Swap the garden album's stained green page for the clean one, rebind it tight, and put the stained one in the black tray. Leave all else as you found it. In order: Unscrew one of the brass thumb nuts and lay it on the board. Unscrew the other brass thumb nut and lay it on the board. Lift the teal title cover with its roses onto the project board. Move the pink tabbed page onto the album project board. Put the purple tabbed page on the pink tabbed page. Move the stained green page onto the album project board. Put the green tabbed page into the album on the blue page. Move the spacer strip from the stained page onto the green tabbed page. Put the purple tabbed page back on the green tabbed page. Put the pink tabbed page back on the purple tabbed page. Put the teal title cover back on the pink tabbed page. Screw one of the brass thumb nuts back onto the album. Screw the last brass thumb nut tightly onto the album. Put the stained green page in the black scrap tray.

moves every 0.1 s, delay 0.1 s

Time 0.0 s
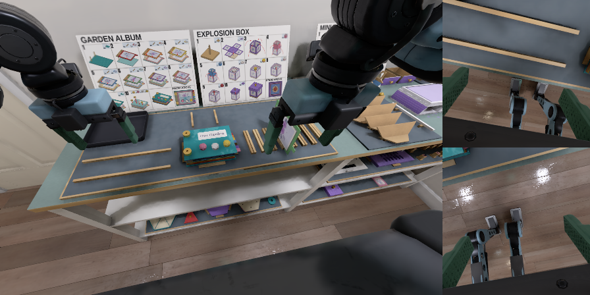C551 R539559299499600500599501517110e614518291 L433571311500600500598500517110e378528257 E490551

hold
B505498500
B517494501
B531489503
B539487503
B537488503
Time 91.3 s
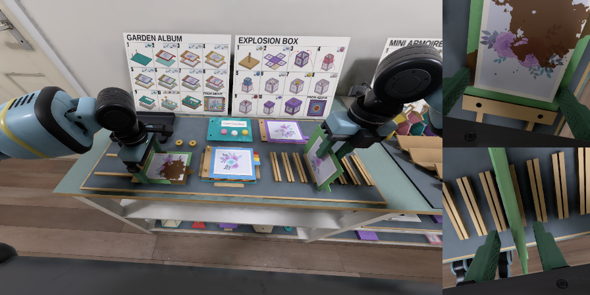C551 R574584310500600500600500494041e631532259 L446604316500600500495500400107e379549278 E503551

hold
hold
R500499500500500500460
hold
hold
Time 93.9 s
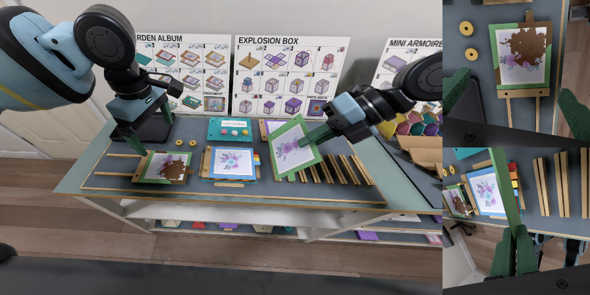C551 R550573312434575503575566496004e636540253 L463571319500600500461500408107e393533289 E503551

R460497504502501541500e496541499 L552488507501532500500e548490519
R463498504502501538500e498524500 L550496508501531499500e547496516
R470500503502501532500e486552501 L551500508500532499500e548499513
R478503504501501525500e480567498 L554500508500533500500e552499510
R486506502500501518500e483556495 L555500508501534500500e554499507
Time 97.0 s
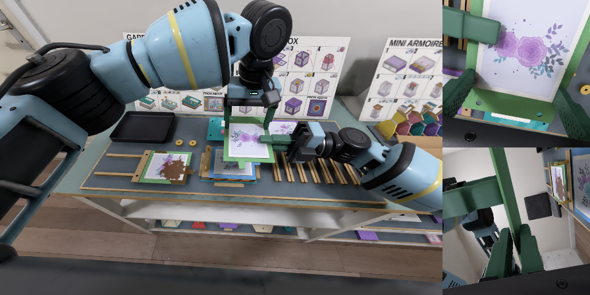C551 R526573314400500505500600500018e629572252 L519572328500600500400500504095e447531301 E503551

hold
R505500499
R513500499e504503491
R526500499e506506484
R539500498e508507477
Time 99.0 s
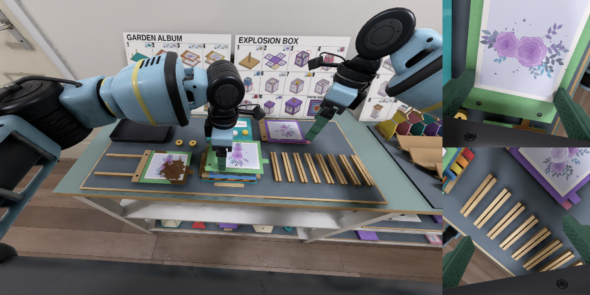C551 R568575329492600496558508581107e619543274 L503592318500600500494500400095e427541301 E503551

R503500503 L501500500500500500500
R500500501501499499500
R499499500501500500500
hold
hold
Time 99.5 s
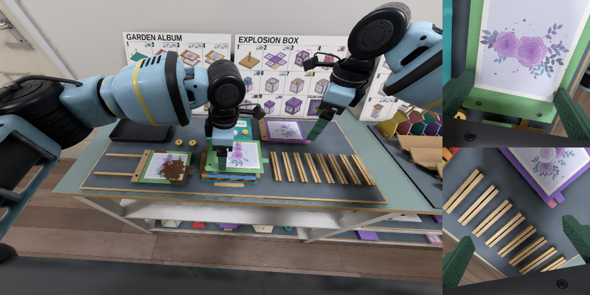C551 R569574330500600500555500584107e618538275 L503591318500600500495500400095e427541301 E503551

hold
L496500500
L493500500
L491500500
L492501500
L495501500
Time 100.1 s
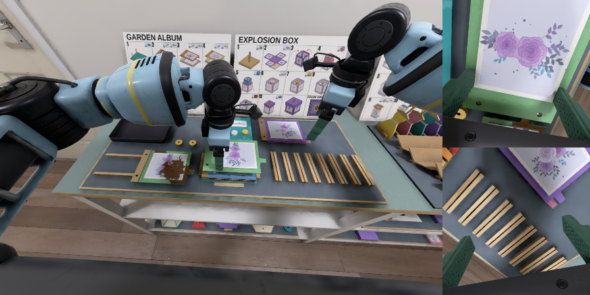C551 R569574330500600500555500584107e618538275 L500591318500600500495500400095e425541301 E503551

L498503500
L500508500e501500500
L500512500
L500512500
L500511500
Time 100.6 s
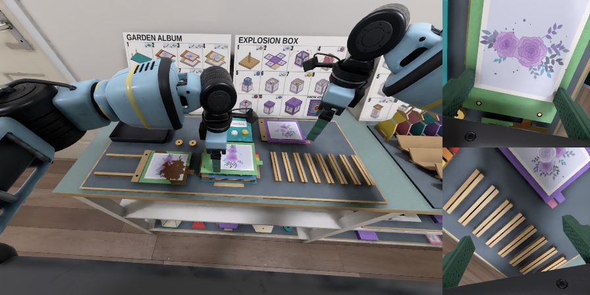C551 R569575330500600500555500584107e618538275 L499595319500600500495500400095e424542301 E503551

L500506500
hold
L500500500
hold
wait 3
L500503500
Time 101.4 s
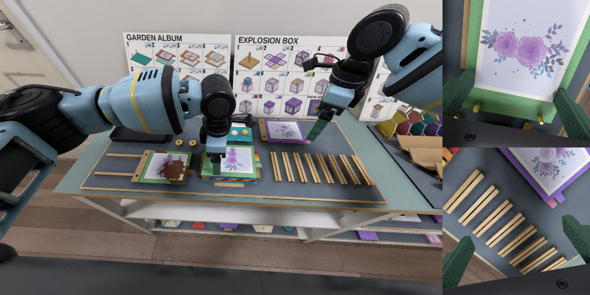C551 R569575330500600500555500584107e618538275 L499598318500600500495500400095e424544301 E503551

L500506500
L500506500
L500503500500500500512
L500501500
hold
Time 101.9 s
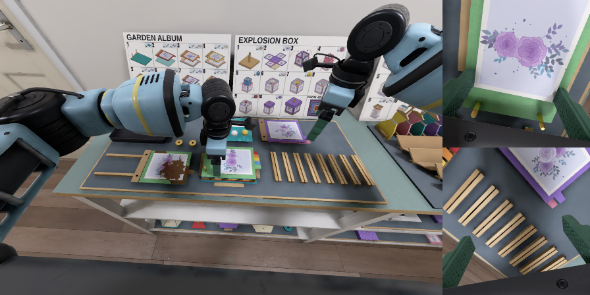C551 R569575330500600500555500584107e618538275 L499600318500600500495500400103e424545301 E503551

hold
L500499500
L500493500
L500485500
L500477500
L498474500500498500500
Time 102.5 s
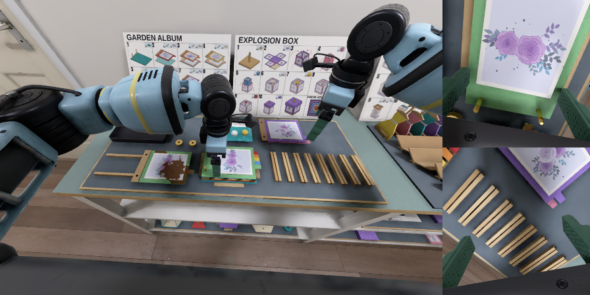C551 R569575330500600500555500584107e618538275 L499597318500600500495500400107e424544301 E503551

L489481500500491500500
L475491499500482500460
L460497499500471500460e464496491
L449500498500463500460e452497485
L445501497499460500460e450500481
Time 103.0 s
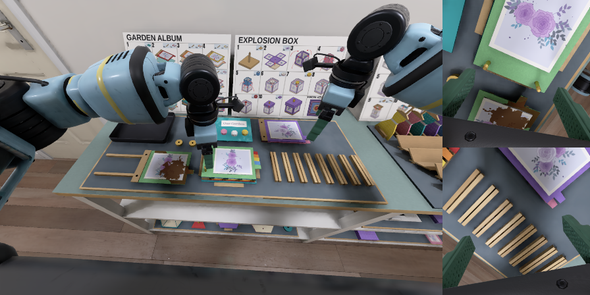C551 R569575330500600500555500584107e618539275 L489589318500600501522501402088e414539299 E503551

L444502497499459500460e453502478
L444501498500459500466e454501474
L444500499500460500500e456500471
L445500498500460500500e459500469
L447502498499460500500e463501468
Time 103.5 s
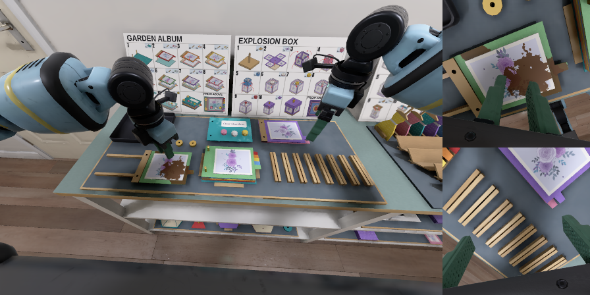C551 R569575330500600500555500584107e618539275 L458590317500600501584500446026e387540285 E503551

L456513498499468501500e472505473
L469523499500477501500e481508480
L484518499500488501500
hold
L500500500500500500500
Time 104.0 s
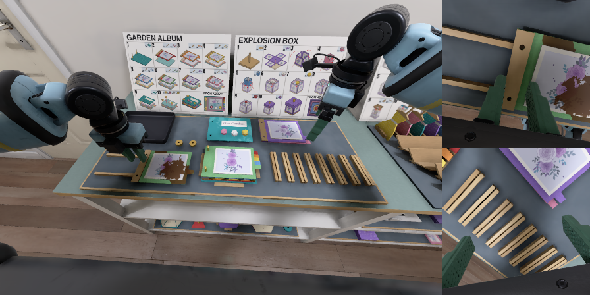C551 R569575330500600500555500584107e618539275 L438596317500600500600500495026e374542272 E503551

hold
R500500500
hold
L500501500
L500505500
L500510500
L500514500
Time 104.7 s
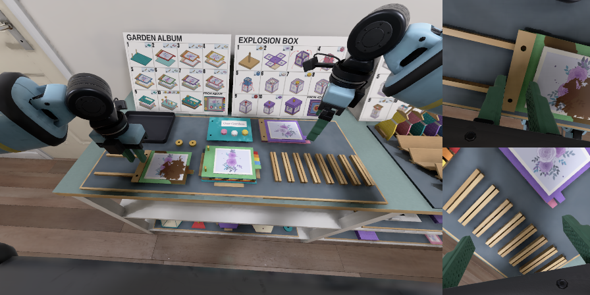C551 R569575330500600500555500584107e618538275 L437596317500600500600500495026e373543272 E503551

L500514500
L500511499
L500508500
hold
L500501500
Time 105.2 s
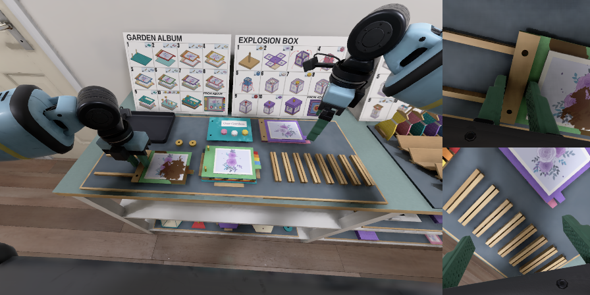C551 R569575330500600500555500584107e618538275 L437603316500600500600500495026e374545272 E503551

L500500500500500500487
hold
hold
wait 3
L500498500
L500495500
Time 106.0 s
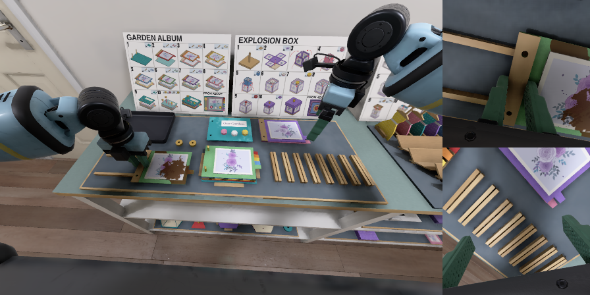C551 R569575330500600500555500584107e618538275 L437603317500600500600500495021e374545272 E503551

L500491500
L501488500
L511479500
L524472499
L538476499e523488524
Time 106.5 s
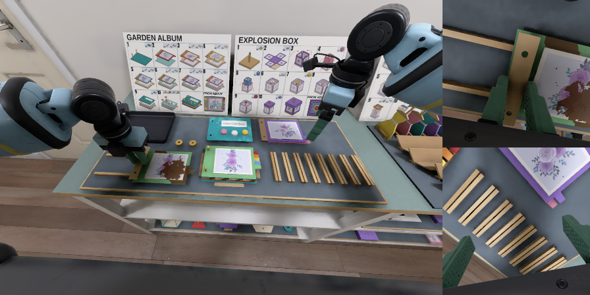C551 R569575330500600500555500584107e618538275 L439597317500600500600500495021e375543274 E503551

L549484499
L553492499
L553498499
L553500499e541498526
L552501499e543498523
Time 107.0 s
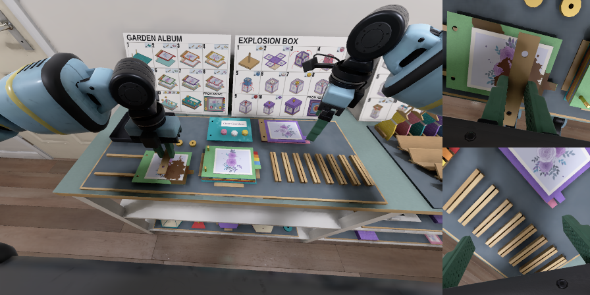C551 R569575330500600500555500584107e618539275 L465590316499600500600501495021e392540289 E503551

L542505500e537501517
L530509500
L515507500
hold
hold
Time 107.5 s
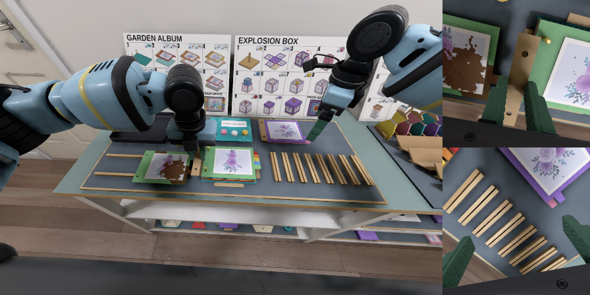C551 R569575330500600500555500584107e618539275 L484592315500600500600500495021e409541297 E503551

hold
hold
L506499503
L511498507
L513500509
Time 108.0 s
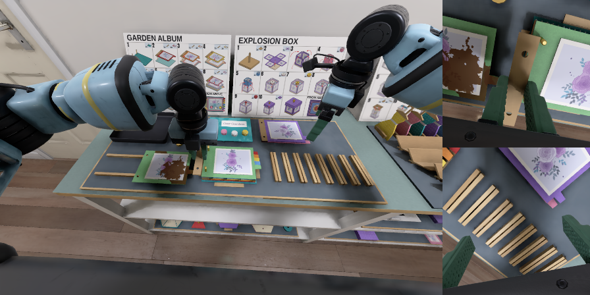C551 R569575330500600500555500584107e618539275 L486592316500600500600500495021e410541297 E503551

L512502508
L508503505
L503503502
L500507500
L499511499
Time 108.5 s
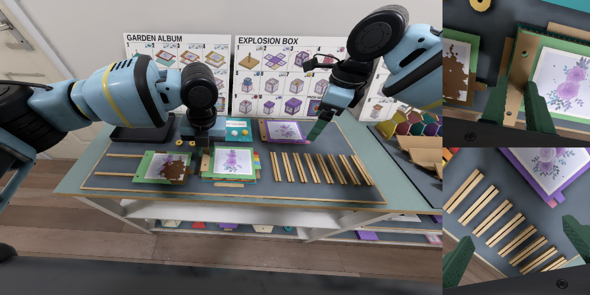C551 R569575330500600500555500584107e618539275 L490593319500600500600500495021e416541299 E503551

L499513500
L500513500
L500509500
hold
hold
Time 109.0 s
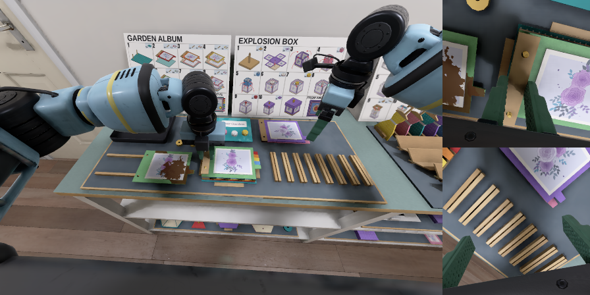C551 R569575330500600500555500584107e618539275 L490597319500600500600500495021e415544299 E503551

hold
hold
hold
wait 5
L500501500
hold
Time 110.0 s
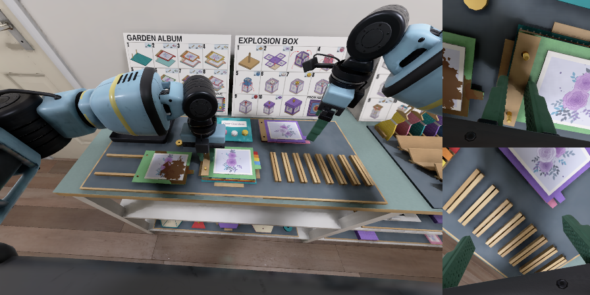C551 R569575330500600500555500584107e618539275 L490599319500600500600500495021e415545299 E503551

hold
L501500500
hold
L501501501
hold
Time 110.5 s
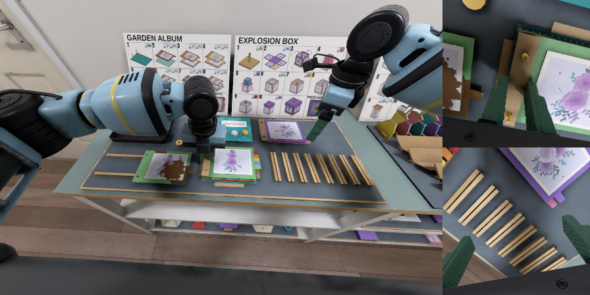C551 R569575330500600500555500584107e618539275 L490599319500600500600500495021e415545299 E503551

L500501500
hold
L500504500
L500507500
hold
L500503500
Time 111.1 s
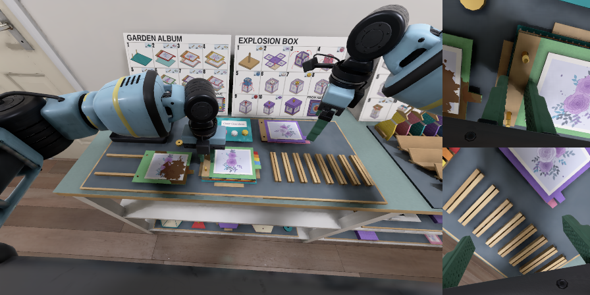C551 R569575330500600500555500584107e618539275 L490601319500600500600500495021e416546299 E503551

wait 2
L500501500
L500500500500500500510
L500500500500500500504
R499500502500499500500 L500499500
R495503509500495500500 L500493500
R489509518500490500500 L500484500e500489501
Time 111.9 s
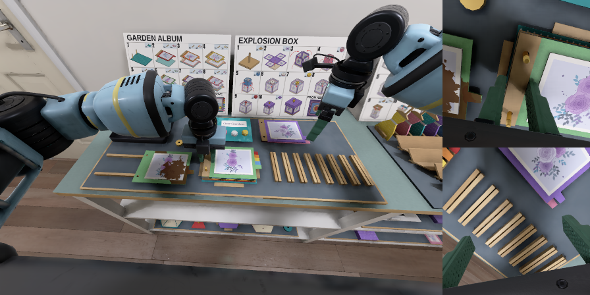C551 R569575331500600500554500584107e618539275 L490600319500600500600500495025e416546299 E503551

R481519529500484500500 L500477500e501484501
R476528538500480500500 L498474500500501500500
R474531542500478500500 L490478500500506500500
R475532540501478500500 L478484499500511500500
R480533533501482500500 L466487497500518500500
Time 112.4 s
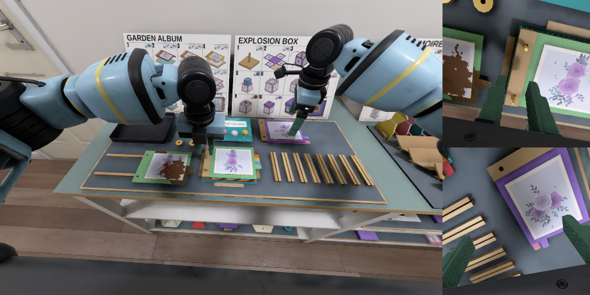C551 R559586347500600499526501596107e602542286 L488589319500600500600500491025e414539299 E503551

R486531524501487500500 L457488496500523500500
R492519512501493500500 L453490496500525500500
R498507504 L452492496500525500500e459497478
L452494496499526500500e462495476
R501500500501500500500 L454496496499525501500e466499476
